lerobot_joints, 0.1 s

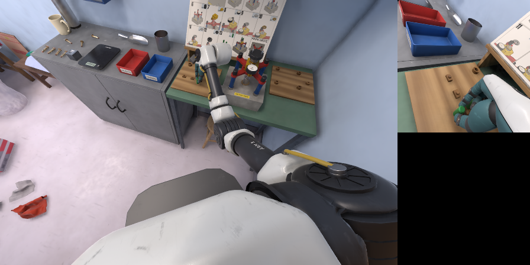R joints 44 3 75 14 -78 0, 658 -211 858, -1 17 -98, 100 7 0, 3, tips 15 32 125, 16 58 126, 6 43 74, -10 41 66, -21 39 59. Torso joints 304. Base. Camera 89 -24 1384, 44 -16 -89, -30 -95 2
{"j1.pos": 44.0, "j2.pos": 2.9, "j3.pos": 74.7, "j4.pos": 13.5, "j5.pos": -78.0, "j6.pos": -0.3, "grip.pos": 3, "thumb_x.pos": 14.8, "thumb_y.pos": 32.3, "thumb_z.pos": 125.0, "index_x.pos": 15.7, "index_y.pos": 57.9, "index_z.pos": 126.2, "middle_x.pos": 6.3, "middle_y.pos": 43.2, "middle_z.pos": 74.3, "ring_x.pos": -10.2, "ring_y.pos": 40.6, "ring_z.pos": 66.2, "little_x.pos": -20.9, "little_y.pos": 39.2, "little_z.pos": 59.3, "t1.pos": 304.2, "forward.pos": 0.0, "left.pos": 0.0, "turn_left.pos": 0.0}

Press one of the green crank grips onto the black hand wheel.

{"j1.pos": 44.0, "j2.pos": 2.9, "j3.pos": 74.6, "j4.pos": 13.5, "j5.pos": -78.0, "j6.pos": -0.3, "grip.pos": 0, "thumb_x.pos": 15.8, "thumb_y.pos": 41.3, "thumb_z.pos": 123.0, "index_x.pos": 16.7, "index_y.pos": 50.9, "index_z.pos": 124.2, "middle_x.pos": 6.3, "middle_y.pos": 43.1, "middle_z.pos": 71.4, "ring_x.pos": -10.2, "ring_y.pos": 40.6, "ring_z.pos": 63.3, "little_x.pos": -20.9, "little_y.pos": 39.2, "little_z.pos": 57.3, "t1.pos": 304.2, "forward.pos": -0.2, "left.pos": 0.0, "turn_left.pos": 0.0}
